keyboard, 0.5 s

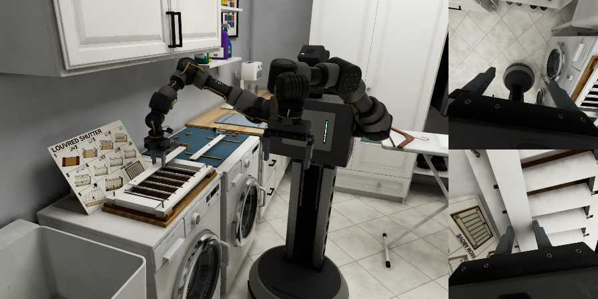R -302 582 1316, 0 100 1, 93 0 -36, 39. L 179 358 826, 0 100 0, -88 0 48, 110. Base. Camera 692, 0 37 93, 100 0 0

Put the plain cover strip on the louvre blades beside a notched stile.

R> a13 f1 s57 e1 x8
